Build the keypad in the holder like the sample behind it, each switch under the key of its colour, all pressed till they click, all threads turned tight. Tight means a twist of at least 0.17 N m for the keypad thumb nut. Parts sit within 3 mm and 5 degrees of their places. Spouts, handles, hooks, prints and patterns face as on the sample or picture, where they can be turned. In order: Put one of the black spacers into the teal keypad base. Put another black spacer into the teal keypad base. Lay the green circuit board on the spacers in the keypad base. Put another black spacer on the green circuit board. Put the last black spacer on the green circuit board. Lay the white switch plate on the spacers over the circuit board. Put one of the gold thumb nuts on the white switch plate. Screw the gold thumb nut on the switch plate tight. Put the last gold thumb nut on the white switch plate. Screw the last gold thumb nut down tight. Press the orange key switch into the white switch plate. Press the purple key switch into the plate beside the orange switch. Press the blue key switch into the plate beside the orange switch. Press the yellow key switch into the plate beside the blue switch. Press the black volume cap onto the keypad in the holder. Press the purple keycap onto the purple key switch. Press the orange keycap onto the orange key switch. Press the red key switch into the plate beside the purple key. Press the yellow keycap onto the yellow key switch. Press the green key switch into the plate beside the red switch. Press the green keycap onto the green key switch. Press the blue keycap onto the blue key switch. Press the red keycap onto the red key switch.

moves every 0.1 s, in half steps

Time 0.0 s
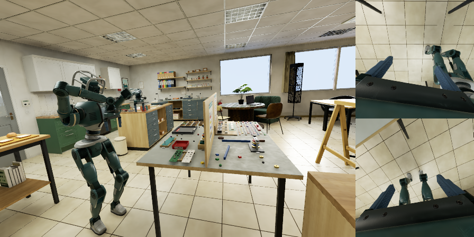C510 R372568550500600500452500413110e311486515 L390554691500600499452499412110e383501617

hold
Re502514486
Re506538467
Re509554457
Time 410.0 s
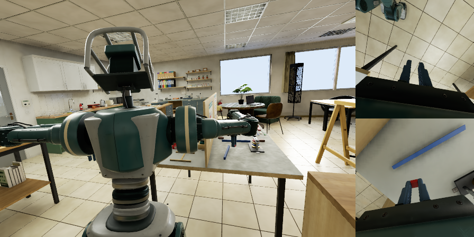C510 R592602507500600499563501578018e582546433 L368596472500600500400500507019e322535413

hold
hold
B499500500
B495502500
B487507500
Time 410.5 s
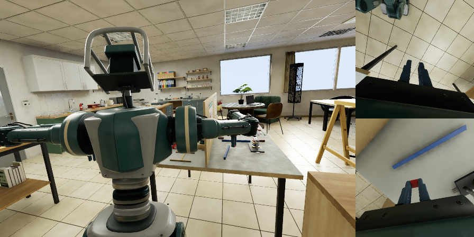C510 R592602506500600499563501578018e581547432 L368596472500600500400500507019e321535412

B478512501
B469516501
B460520502
B453524502
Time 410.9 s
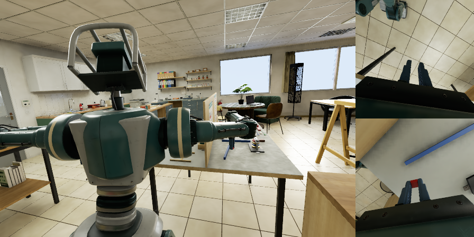C510 R584602495500600499563501578018e574547421 L360596460500600500400500507019e314535401

B446528502
B442530501
B439531502
B438532502
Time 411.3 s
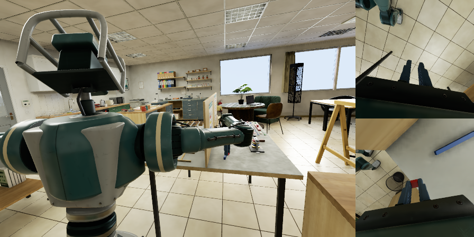C510 R569602473500600499562501578018e560547399 L346596437500600500400500506019e300535377

B437532502
B438532502
B441530502
B446528502
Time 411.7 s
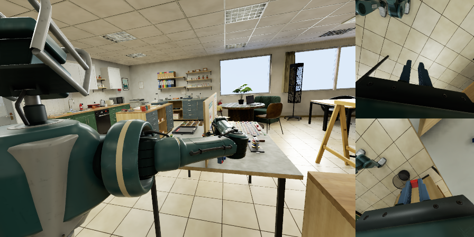C510 R553602449500600499562500579018e544547375 L330596411500600500400500506019e284535351

B451525502
B457522502
B465518501
B473514501
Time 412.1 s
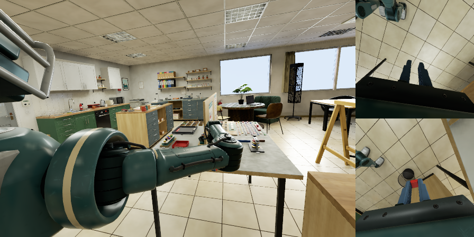C510 R542602432500600499561500579018e533547358 L319596393500600500400500505019e274535333

B482509500
B492504501
B505504508
B520510522
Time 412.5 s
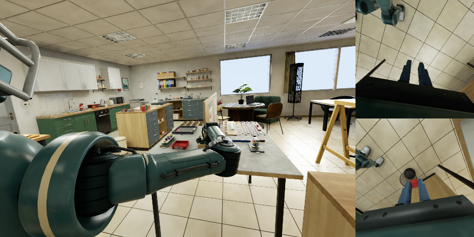C510 R538602429500600500561500579018e530547355 L315596388500600500400500504019e270535328

B533518538
B541524549
B541524551
B535520543
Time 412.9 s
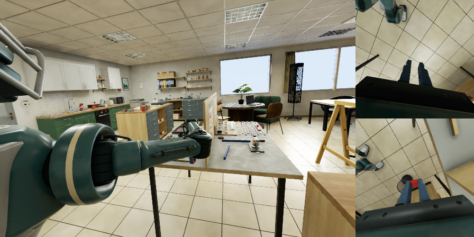C510 R513602461500600499550501586018e515547386 L297596393500600500400500492019e261535326

B521512526
B509504509
B506498502
B513495503
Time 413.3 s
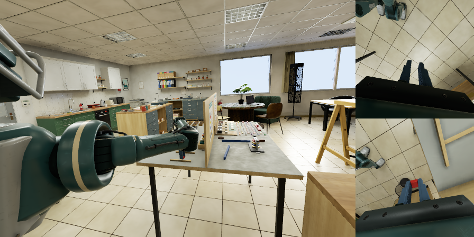C510 R504602472501600499546500589018e509547398 L291596394500600500401500487019e258535326

B524493506
B535492509
B543490511
B550488513
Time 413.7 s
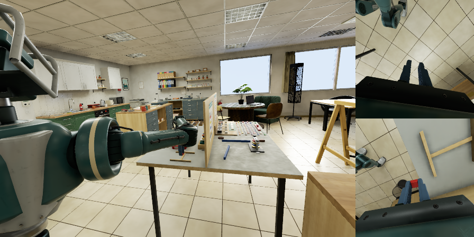C510 R502602488500600499544500590018e509547414 L291596405500600500401500484019e260535336

B556486515
B562485517
B566485518
B568484518
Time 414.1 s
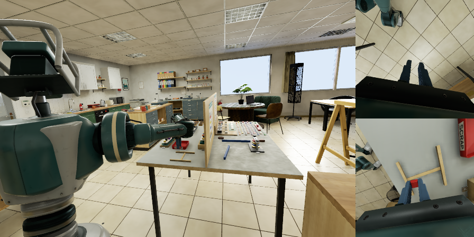C510 R497602519500600499540501592018e508547445 L291596426500600500402500480019e262535356

B570484518
B571483519
B569484519
B567484518
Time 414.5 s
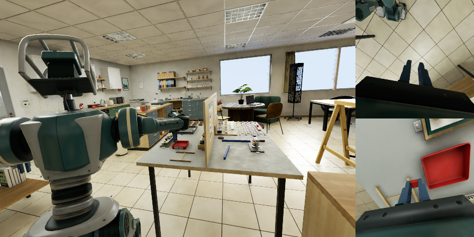C510 R490602555500600499535501594018e504547481 L289596450500600500403500474019e264535379

B563485517
B559486516
B554487514
B548488512
